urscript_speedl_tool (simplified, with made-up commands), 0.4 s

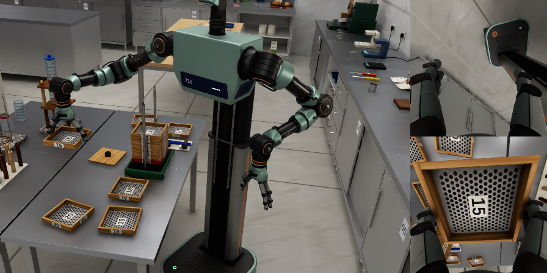R -567 809 1537, 0 100 0, -98 0 21, 126, tips 0 -83 140, 12 82 141, -12 82 142. L 242 922 1303, 0 100 0, -61 0 80, 126, tips 0 75 145, 12 -74 147, -12 -74 147. Base. Camera 1085, 2 45 89, 100 -4 0

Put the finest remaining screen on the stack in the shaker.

right: speedl(in_tool([0.036, 0.009, -0.073, 0.00, 0.00, -0.13]), a=5)
right: rq_move(0)
right: set_thumb([0.000, 0.000, 0.000])
right: set_index([0.000, 0.000, 0.000])
right: set_middle([0.000, 0.000, 0.000])
left: speedl(in_tool([0.001, 0.000, 0.000, 0.00, 0.00, 0.00]), a=5)
left: rq_move(0)
left: set_thumb([0.000, 0.000, 0.000])
left: set_index([0.000, 0.000, 0.000])
left: set_middle([0.000, 0.000, 0.000])
set_base([0.000, 0.000, 0.000])
